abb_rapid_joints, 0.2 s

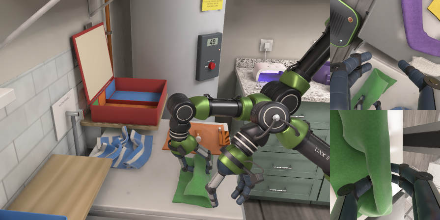R joints -23 32 66 0 -96 -157, 528 2 49, -62 1 -79, -79 0 62, 8, tips 0 -11 142, 12 14 145, -12 13 145. L joints -10 -5 127 -27 -85 -147, 473 209 118, 8 4 -100, 86 49 9, 49, tips 0 34 146, 12 -33 147, -12 -33 146. Torso joints 670. Base. Camera 561 791 628, 11 -90 -42, -99 -13 1
T_ROB_R: MoveAbsJ [-22.7,31.6,65.8,-0.5,-95.5,-157.0], vmax, fine, tool0;
T_ROB_R: g_MoveTo 7.8;
T_ROB_R: Set_thumb [0.0,-11.5,142.3];
T_ROB_R: Set_index [11.5,13.9,144.7];
T_ROB_R: Set_middle [-11.5,13.0,144.5];
T_ROB_L: MoveAbsJ [-10.3,-4.7,126.8,-27.1,-85.0,-146.6], vmax, fine, tool0;
T_ROB_L: g_MoveTo 49.4;
T_ROB_L: Set_thumb [0.0,33.8,145.8];
T_ROB_L: Set_index [11.5,-32.8,146.6];
T_ROB_L: Set_middle [-11.5,-32.8,146.5];
Set_torso [670.4];
Set_base [0.0,0.0,0.0];

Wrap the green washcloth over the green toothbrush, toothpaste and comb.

T_ROB_R: MoveAbsJ [-21.6,37.7,53.3,2.4,-96.2,-157.9], vmax, fine, tool0;
T_ROB_R: g_MoveTo 9.1;
T_ROB_R: Set_thumb [0.0,-13.5,144.3];
T_ROB_R: Set_index [11.5,13.9,145.7];
T_ROB_R: Set_middle [-11.5,13.1,145.5];
T_ROB_L: g_MoveTo 50.0;
T_ROB_L: Set_thumb [0.0,34.0,145.8];
T_ROB_L: Set_index [11.5,-33.1,146.7];
T_ROB_L: Set_middle [-11.5,-33.1,146.5];
Set_base [0.1,-0.1,0.0];
